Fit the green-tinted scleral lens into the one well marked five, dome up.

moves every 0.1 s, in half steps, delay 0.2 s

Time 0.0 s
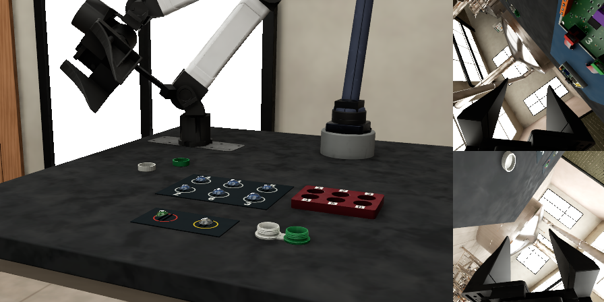C512 R451529486485532406570436467075 L604530403417519447551564443075

hold
R503500494501496501500
R507500484504490504500
R514498469509480511500
R518498456512472517500
R522498443514464520500
R525498437514462520500
R528500435514458522500
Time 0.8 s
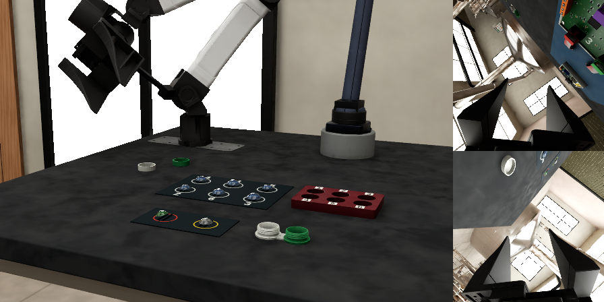C512 R453529482493535407576441472075 L604530403417519447551564443075

R528500435513458524497
R526502433513456524500
R525502432510456524492
R525504432510456524500
R528506435510456524493
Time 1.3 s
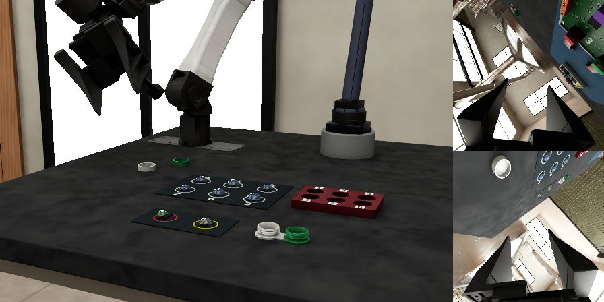C512 R460530469516546413589456493072 L604530403417519447551564443075

R530508435509454523500
R530510435507454524494
R529512436506454523500
R530514437506454523493
R530516437504454521500
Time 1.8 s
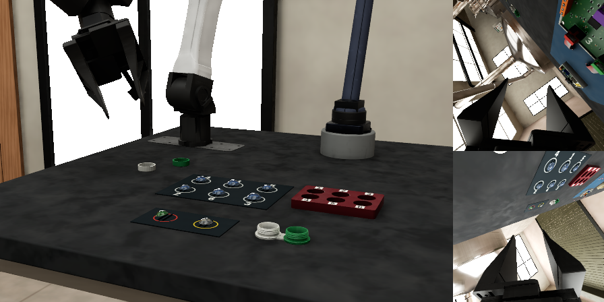C512 R466531455535556425593472522052 L604530403417519447551564443075

R532518436504454521494
R530520437504454521500
R530522435504452521493
R532524436503452520500
R530528437502452518494
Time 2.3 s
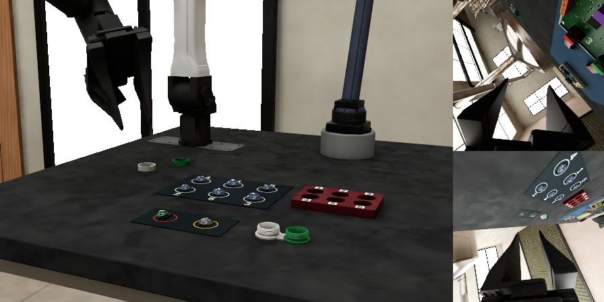C512 R472535440549566443582486555032 L604530403417519447551564443075

R532534439502452518500
R530540437502452518500
R529546442500454517500
R526550450500460514500
R521548462500468511500
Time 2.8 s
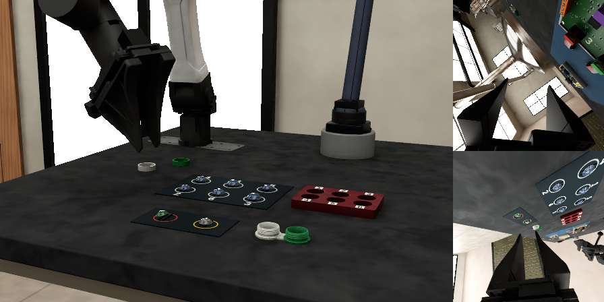C512 R478540428556573460562495578026 L604530403417519447551564443075

R515542473500476508500
R510532481500484506500
R506524489500490503500
R503516494
hold
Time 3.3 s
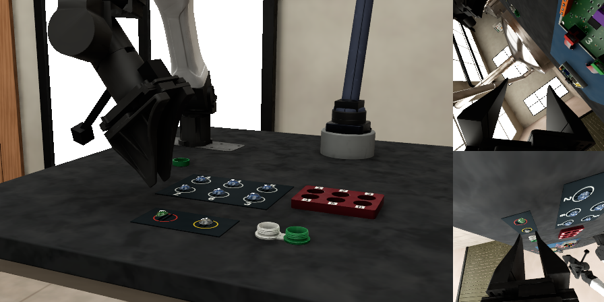C512 R482549419558577473542500591026 L604530403417519447551564443075

hold
R507514490497494500500
R511524483496490499500
R511528480497488497500
R508526483497490497500
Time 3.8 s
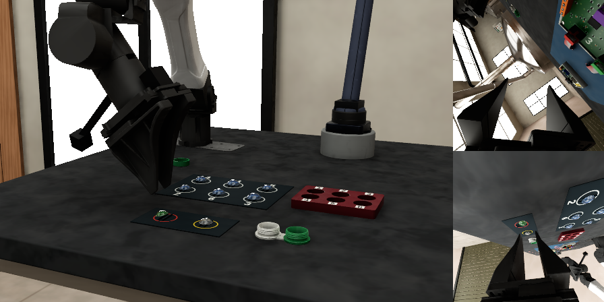C512 R483551419558577474541500591026 L604530403417519447551564443075

R506524489
R506522494
R504518496
R504518499
hold
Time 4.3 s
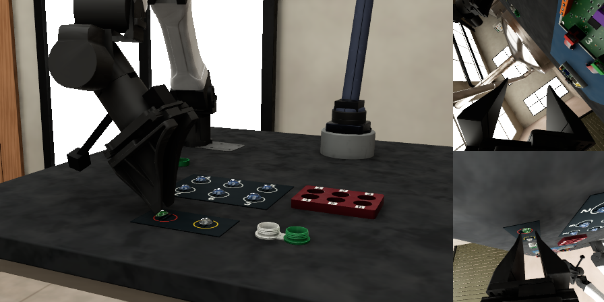C512 R484556416560576476536501593026 L604530403417519447551564443075

hold
R504510501501498499492
hold
hold
hold
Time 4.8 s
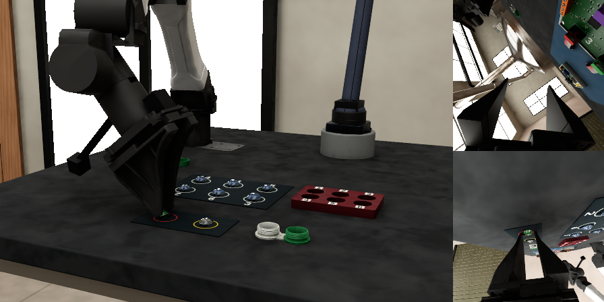C512 R484557416560576476536502593018 L604530403417519447551564443075

R504510501501498499497
hold
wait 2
R504498501
R504484501
R503468500501500499500
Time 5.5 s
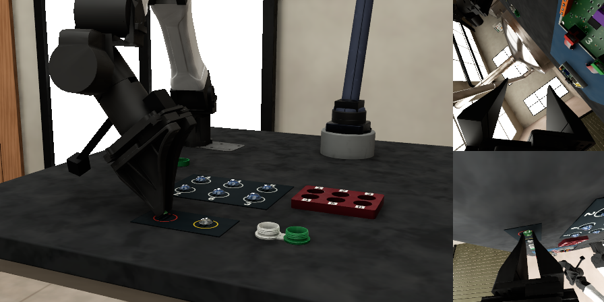C512 R484557416560576476535502594015 L604530403417519447551564443075

R503458500
R504462499
hold
hold
hold
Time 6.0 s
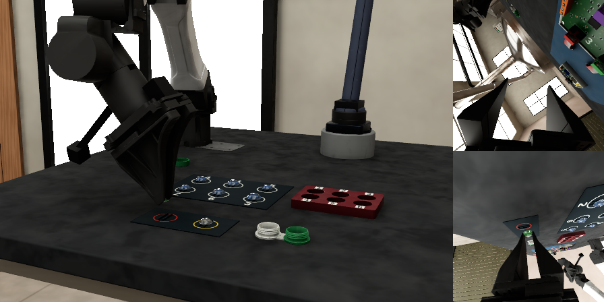C512 R484552416561576477536500593015 L604530403417519447551564443075

R520480500497502500500
R540474505497504500500
R568472511497508500500
R589476517497512500500
R606480520500514500500
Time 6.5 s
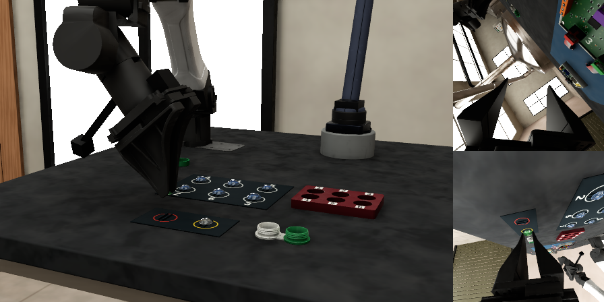C512 R488549416560576475537501593015 L604530403417519447551564443075

R613484521500514500500
R616486521500514500500
R619490521499514501500
R619496521499514501500
R619502521499514501500
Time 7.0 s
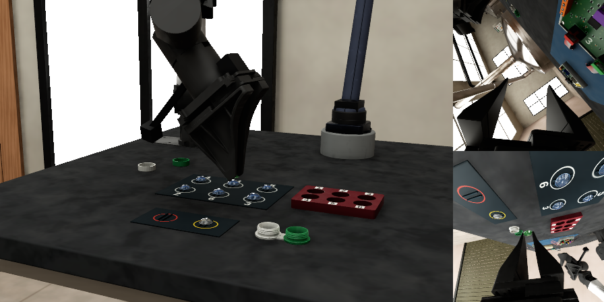C512 R509546420558575470545501589015 L604530403417519447551564443075

R608508519500512500500
R594512516500508500500
R568512511499506499500
R548516508
R530520507
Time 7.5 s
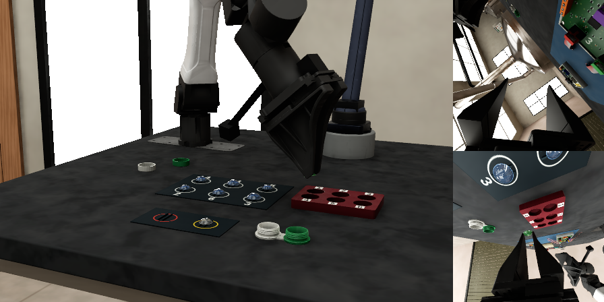C512 R532547424555576465553502585015 L604530403417519447551564443075

R516520504501502501500
hold
hold
hold
R503516503503498503500
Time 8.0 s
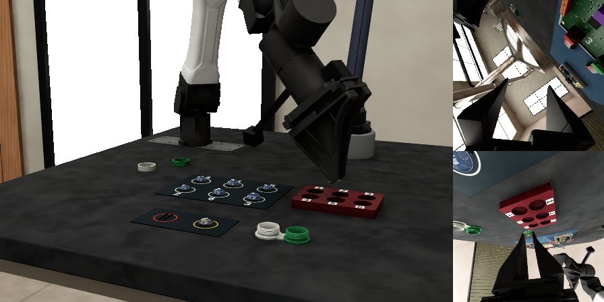C512 R539549425555575463554502584015 L604530403417519447551564443075

R503526506504498504500
R503530506506498506500
R501528504504498504500
R501524501
R500522500
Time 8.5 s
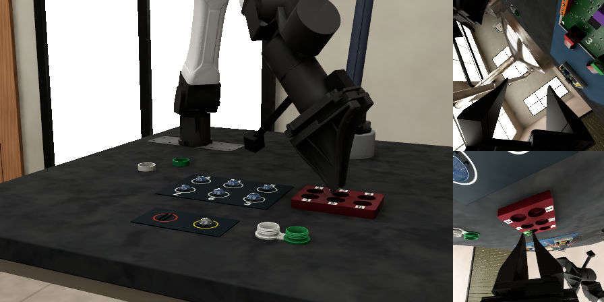C512 R539553425554577465553501585015 L604530403417519447551564443075

R500520500
R503520503
hold
hold
hold
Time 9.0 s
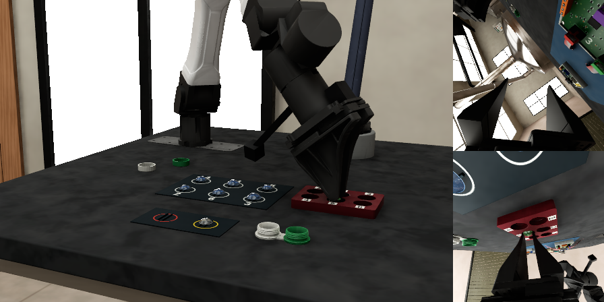C512 R540556425554577466553501585015 L604530403417519447551564443075

R500508503501500501503
hold
R500510503501498501497
hold
hold
hold
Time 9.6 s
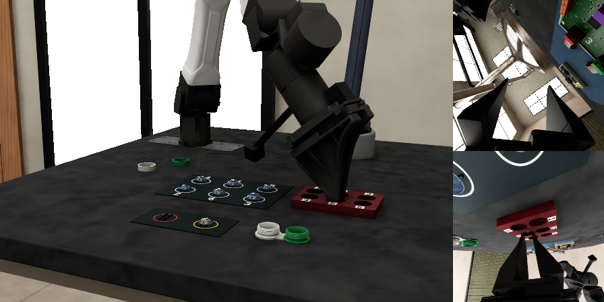C512 R539556425553577466553501585014 L604530403417519447551564443075

R501498501501500501500
R500484503
R500460503
R500430503
R499402501497500500516
R496384504
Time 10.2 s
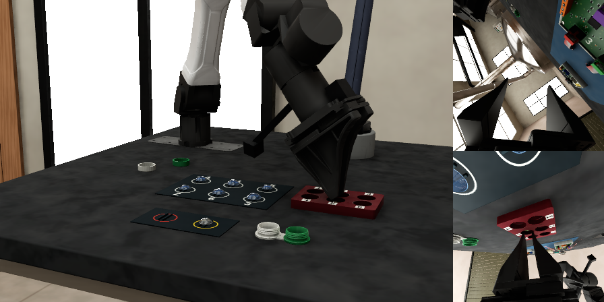C512 R539553426553578467553500585014 L604530403417519447551564443075

R492386509497498500527
R487400513
R487428513500500500500
R489458509
hold
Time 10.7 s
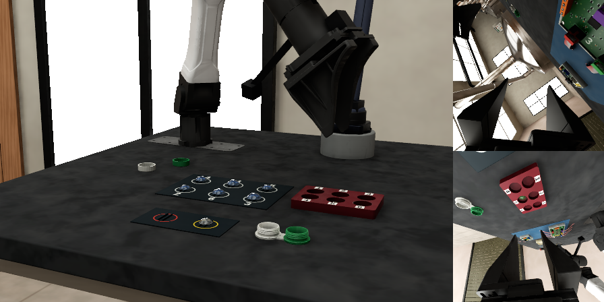C512 R537532427553578466552501585045 L604530403417519447551564443075

hold
hold
hold
hold
hold
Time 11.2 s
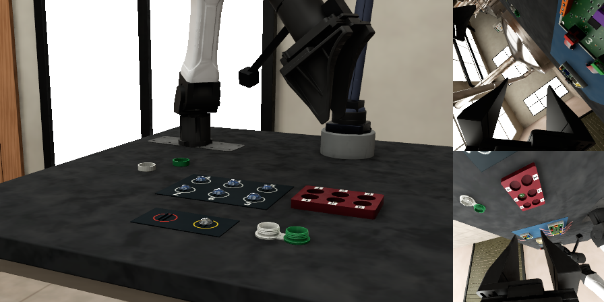C512 R537529428553578467553501585045 L604530403417519447551564443075

hold
hold
hold
hold
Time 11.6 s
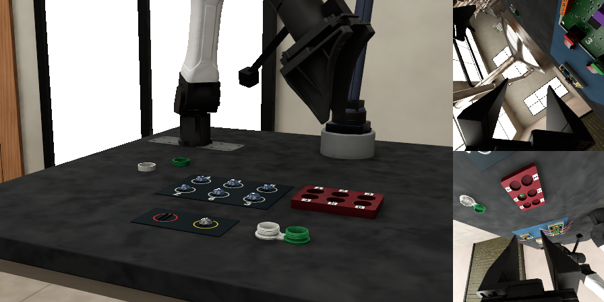C512 R537529428553578467553501585045 L604530403417519447551564443075

hold
hold
hold
hold
hold
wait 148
done
